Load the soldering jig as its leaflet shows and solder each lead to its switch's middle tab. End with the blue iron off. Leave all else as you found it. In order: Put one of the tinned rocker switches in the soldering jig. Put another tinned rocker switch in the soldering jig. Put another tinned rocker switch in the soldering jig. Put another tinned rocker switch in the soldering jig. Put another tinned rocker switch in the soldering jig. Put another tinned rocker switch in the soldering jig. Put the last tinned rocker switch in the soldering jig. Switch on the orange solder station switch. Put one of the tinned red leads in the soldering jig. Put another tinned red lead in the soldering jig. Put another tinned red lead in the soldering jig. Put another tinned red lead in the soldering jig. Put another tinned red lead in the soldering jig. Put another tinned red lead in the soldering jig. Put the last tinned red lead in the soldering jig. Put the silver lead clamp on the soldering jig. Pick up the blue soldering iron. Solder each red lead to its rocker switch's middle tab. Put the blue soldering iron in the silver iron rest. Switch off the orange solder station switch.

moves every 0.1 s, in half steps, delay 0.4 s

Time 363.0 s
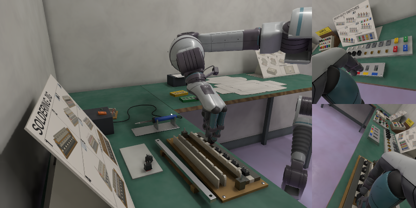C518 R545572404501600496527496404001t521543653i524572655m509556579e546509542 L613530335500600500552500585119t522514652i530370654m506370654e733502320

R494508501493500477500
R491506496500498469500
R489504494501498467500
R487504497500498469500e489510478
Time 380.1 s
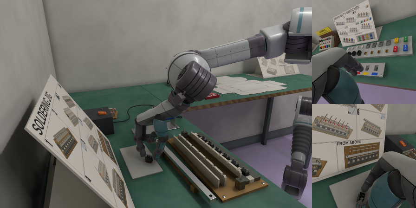C518 R495578390491598485414501552010t521537653i523579655m509554592e539529498 L613531335500600500552500585119t522514652i530370654m506370654e733502320

Rt500503499i500496499
Rt501509497i501490496m500500497
Rt502515495i503484494m500499496
Rt502517494i503484494
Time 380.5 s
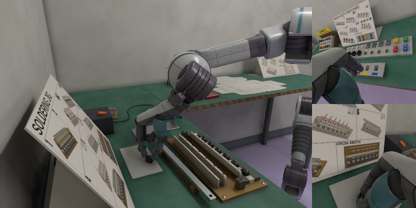C518 R495578390491598485414501552003t521541653i524574655m509554592e539529498 L613531335500600500552500585119t522514652i530370654m506370654e733502320

R500498500i503484494m500500496
R500484500m500500496
R500464500500498500500m500500496
R505448505500490500500m500500496e495474515
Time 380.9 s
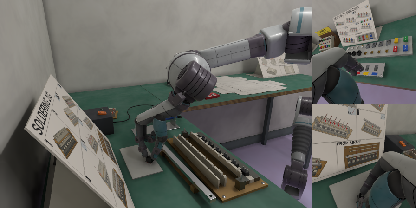C518 R495578390491598485414501552000t521543653i525572655m509554589e539529498 L613531335500600500552500585119t522514652i530370654m506370654e733502320

R513444512500480500500e495468534
R523454522500462500500t503516495m500500496e498466566
R533474528500446500500
R536490533498438500500
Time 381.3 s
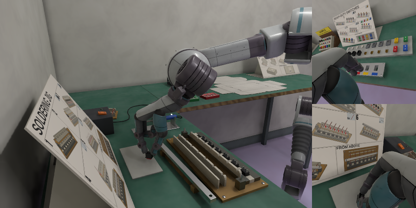C518 R495573390492598484414501550000t521543652i525572655m509554585e539528498 L613531335500600500552500585119t522514652i530370654m506370654e733502320

R538498533498436500500m500501498
R537500531498434500500
R537502531498434498500
R537502531498436498500
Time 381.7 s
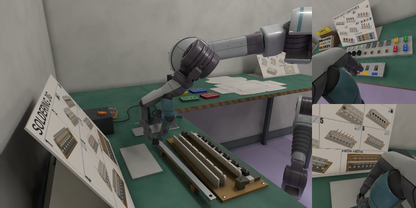C518 R501565394496598483402500522000t521543652i525572654m509554581e539522510 L613531335500600500552500585119t522514652i530370654m506370654e734502320

R537500531498436498500
R537500531498436498500
R535500529498436498500
R535500529498436498500
